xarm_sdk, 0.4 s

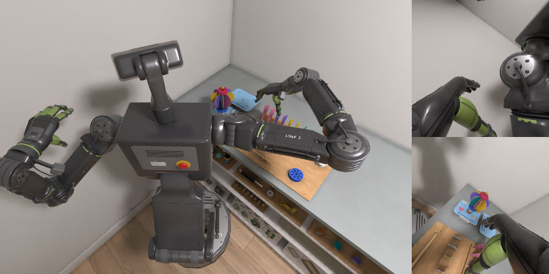R 266 -378 232, 2 -1 -100, 70 71 1, 96, tips 15 -12 123, 21 106 124, 4 106 125, -13 107 122, -28 104 102. L 11 345 373, 68 14 -71, -73 17 -66, 96, tips 15 12 123, 21 -106 124, 4 -106 125, -13 -107 122, -28 -104 102. Base. Camera -414 -164 879, 61 6 -79, 5 -100 -4
right.set_servo_cartesian([266.3, -377.8, 231.9, 179.6, 0.9, 135.2])
right.set_gripper_position(850)
right.move_thumb(15.0, -12.1, 123.1)
right.move_index(21.1, 105.7, 124.2)
right.move_middle(4.0, 106.4, 125.3)
right.move_ring(-12.5, 106.7, 121.6)
right.move_little(-28.1, 104.4, 102.2)
left.set_servo_cartesian([11.0, 344.5, 373.1, -137.1, 12.8, -91.8])
left.set_gripper_position(850)
left.move_thumb(15.0, 12.0, 123.1)
left.move_index(21.1, -105.7, 124.2)
left.move_middle(4.0, -106.2, 125.3)
left.move_ring(-12.5, -106.9, 121.5)
left.move_little(-28.1, -104.4, 102.2)
base.move(0.0, 0.0, 0.0)

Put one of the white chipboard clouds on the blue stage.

right.set_servo_cartesian([265.1, -378.1, 232.1, 179.4, 0.9, 135.2])
right.move_thumb(14.9, -12.0, 123.1)
right.move_index(21.1, 105.6, 124.3)
right.move_middle(3.9, 106.3, 125.3)
right.move_ring(-12.6, 106.7, 121.6)
right.move_little(-28.2, 104.3, 102.2)
left.set_servo_cartesian([9.7, 344.2, 373.2, -137.1, 12.8, -91.7])
base.move(19.0, 18.9, 2.7)
